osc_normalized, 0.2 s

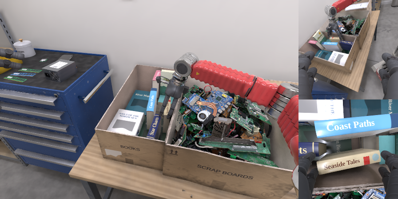R 566 -439 209, 30 6 -95, 67 -72 17, 126, tips 19 -72 147, 18 72 146, -18 72 147, -18 -71 147. L 530 63 502, -15 -81 -57, -88 38 -30, 126, tips 18 74 147, 18 -74 147, -18 -74 147, -18 74 147. Camera 103 -46 688, 68 -42 -60, -53 -85 0

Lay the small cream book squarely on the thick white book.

[0.018, -0.018, 0.007, 0.000, 0.000, 0.000, -1.00, 0.000, 0.000, 0.000, 0.000, 0.000, 0.000, 0.000, 0.000, 0.000, 0.000, 0.000, 0.000, 0.000, 0.000, 0.000, 0.000, 0.000, 0.000, -1.00, 0.000, 0.000, 0.000, 0.000, 0.000, 0.000, 0.000, 0.000, 0.000, 0.000, 0.000, 0.000]
